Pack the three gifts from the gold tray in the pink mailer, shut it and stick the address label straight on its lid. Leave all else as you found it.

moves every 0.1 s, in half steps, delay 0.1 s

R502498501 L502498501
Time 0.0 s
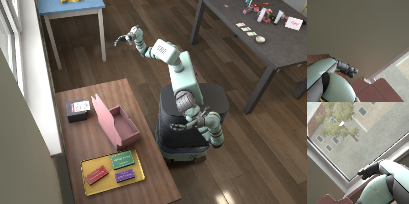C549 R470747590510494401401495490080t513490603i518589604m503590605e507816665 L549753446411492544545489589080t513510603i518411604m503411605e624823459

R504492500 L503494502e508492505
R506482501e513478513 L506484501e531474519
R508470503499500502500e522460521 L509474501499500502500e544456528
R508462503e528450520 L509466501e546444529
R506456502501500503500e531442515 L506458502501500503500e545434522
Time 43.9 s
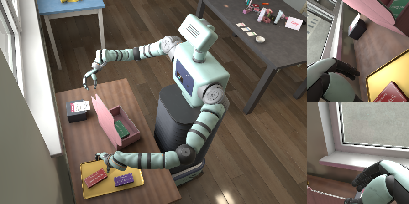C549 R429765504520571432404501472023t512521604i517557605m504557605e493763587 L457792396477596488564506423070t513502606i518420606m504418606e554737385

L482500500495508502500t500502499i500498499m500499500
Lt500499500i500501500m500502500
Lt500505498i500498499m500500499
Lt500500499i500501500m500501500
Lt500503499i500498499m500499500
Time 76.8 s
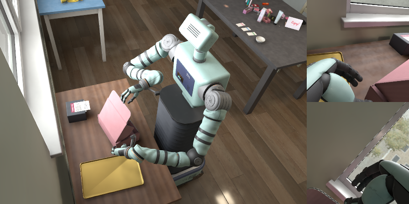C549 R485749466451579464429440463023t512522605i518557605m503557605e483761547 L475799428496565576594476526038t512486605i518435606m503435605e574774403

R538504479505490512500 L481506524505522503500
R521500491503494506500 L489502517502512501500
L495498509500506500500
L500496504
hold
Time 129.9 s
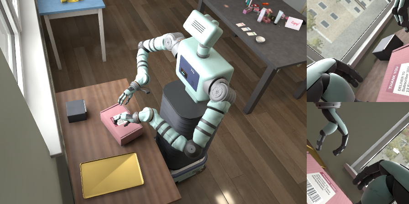C549 R474789501458579455447439442041t513509605i518563605m503563605e505762606 L477788458459591502591541494041t513490605i518436606m503436605e570763408

R460472588t500501500i500504500m500504500e514416571 L579472435t500499500i500497500m500497500e581466441
R462474585t500496500i500505500m500505500e520418560 L577474439t500504500i500494500m500494500e581462445
R465476579t500496500i500504500m500505500e522428550 L570478444t500506500i500494500m500494500e576458454
R475482559e520450533 L552484459
R486488536i500502500e513472517 L534488474
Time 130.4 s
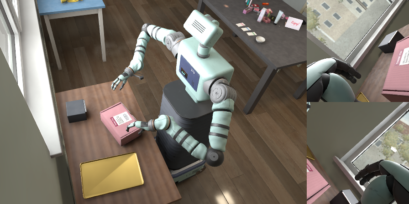C549 R464782524459579455447439442057t513505605i518574605m503575605e510739625 L496782442459591502591541494057t513495605i518426606m503426605e591754393

R494494515e505488507 L517494487
R498498503
hold
hold
hold
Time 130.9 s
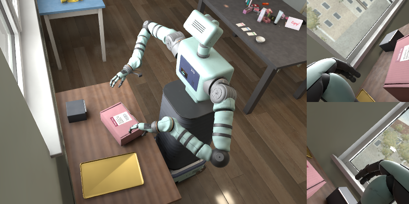C549 R462782527458579455447439442059t513503605i518575605m503576605e511735627 L499781440459591502591541494061t513498605i518424606m503424605e596751390

hold
R504498500
R504498500 L503498499
hold
R503496499
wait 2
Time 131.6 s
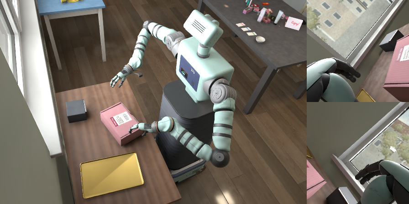C549 R462782527458579455447439442059t513503605i518575605m503576605e511735627 L499781440459591502591541494061t513498605i518424606m503424605e597751390

hold
hold
hold
hold
hold
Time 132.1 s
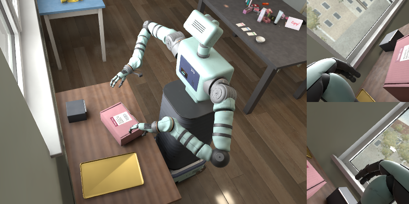C549 R462782527458579455447439442059t513503605i518575605m503576605e511735627 L499781440459591502591541494061t513498605i518424606m503424605e597751390

done
